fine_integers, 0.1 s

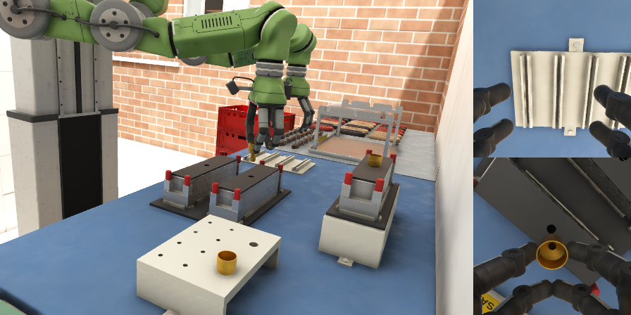R 474 56 144, 1 0 -100, -71 70 0, 20, tips 18 -17 146, 18 18 146, -18 6 142, -18 -6 142. L 412 382 138, 0 1 -100, -100 -1 0, 72, tips 19 44 147, 18 -44 146, -18 -44 147, -18 44 147. Base. Camera 793 -648 325, -46 85 -27, 87 49 8
47403,5619,14355,-12062,28951,-48,1959,1847,-1730,14589,1842,1829,14581,-1842,553,14225,-1842,-635,14203,41203,38220,13790,-22344,22057,88,7176,1852,4393,14689,1842,-4383,14641,-1842,-4388,14662,-1842,4381,14653,0,0,0

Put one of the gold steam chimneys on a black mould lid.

47402,5521,13791,-12064,28948,-43,476,1847,-402,14081,1842,-97,13853,-1842,-173,13847,-1842,47,13839,41178,38279,13772,-22346,22054,82,7242,1852,4328,14688,1842,-4462,14636,-1842,-4449,14655,-1842,4336,14653,9,1,0
